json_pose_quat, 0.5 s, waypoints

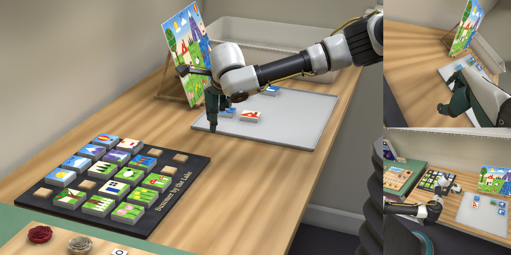R 297 -678 64, 1 0 -100, -7 -100 0, 35, tips 15 12 124, 16 81 126, 7 44 74, -10 40 66, -22 39 59. Base. Camera 580 688 686, -15 -90 -42, -99 15 3
{"arm": {"position": [0.297, -0.678, 0.064], "rotation": [0.001, -0.999, 0.033, -0.003], "gripper": 0.035, "thumb": [0.015, 0.012, 0.124], "index": [0.016, 0.081, 0.126], "middle": [0.007, 0.044, 0.074], "ring": [-0.010, 0.040, 0.066], "little": [-0.022, 0.039, 0.059]}, "base": [0.000, 0.000, 0.000]}

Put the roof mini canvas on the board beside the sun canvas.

{"arm": {"position": [0.165, -0.809, 0.051], "rotation": [0.001, -0.976, 0.219, -0.001], "little": [-0.022, 0.038, 0.059]}}
